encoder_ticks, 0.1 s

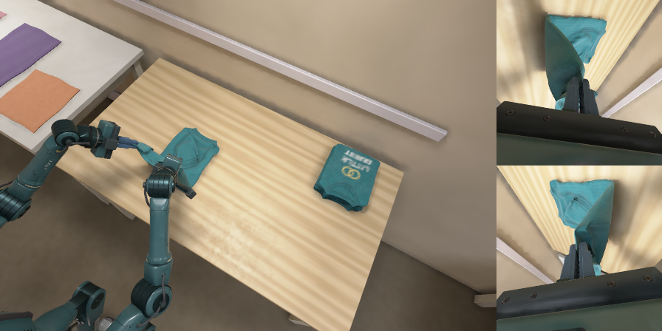R joints 75 7 -30 59 -135 84 109, 700 -81 1013, 54 38 -75, -81 -1 -59, 4. L joints 76 10 -32 60 -132 82 111, 702 87 1016, 55 -39 -74, 80 1 60, 4. Torso joints 297. Base. Camera 432 -480 1844, 42 20 -89, 48 -88 3
2902,2132,1711,2721,508,3006,3293,4,2909,2158,1681,2727,545,2983,3306,4,297,0,0,2048

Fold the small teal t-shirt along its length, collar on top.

2934,2117,1708,2658,510,3000,3277,0,2939,2142,1678,2668,546,2978,3291,0,297,0,0,2048
